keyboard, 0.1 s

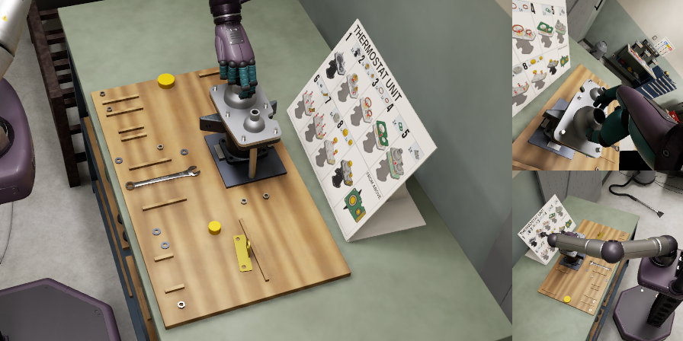R 21 1084 1200, 1 100 -9, 32 -9 -94, 46, tips 15 16 124, 24 77 125, 6 77 125, -10 41 65, -22 40 59. Base. Camera 2104, 4 75 66, 100 -5 0

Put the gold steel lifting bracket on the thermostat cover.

> r10 q1 x4 thumb 0 6 0 index 0 -7 0 middle 0 -7 0
